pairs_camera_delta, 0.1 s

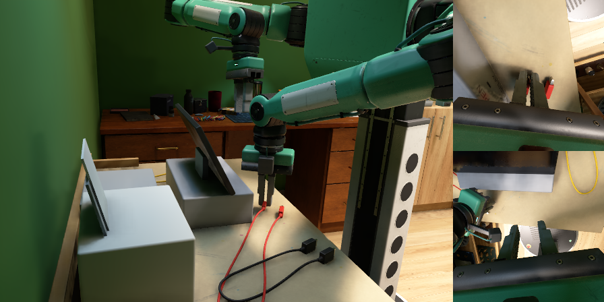R 41 -110 956, -5 99 10, -47 -11 88, 30. L 89 112 859, -3 96 28, 97 9 -21, 7. Camera 372, 4 -96 -28

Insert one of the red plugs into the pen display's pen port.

R: position x=+1 y=+0 z=-2 rotation rx=-3.9 ry=+3.1 rz=+1.3 | L: position x=+3 y=-19 z=-6 rotation rx=+0.7 ry=-4.3 rz=-4.6 grip=-7
